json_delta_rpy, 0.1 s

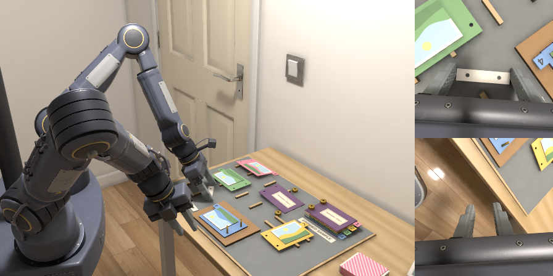R 387 -160 123, 43 5 -90, 89 -23 41, 28. L 513 150 24, 46 -15 -88, -31 -95 0, 84. Base. Camera 270 -1051 805, 17 88 -44, 98 -20 -2

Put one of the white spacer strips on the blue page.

{"left": {"position": {"x": -0.2, "y": -0.3, "z": 2.1}, "grip": 0.68}}
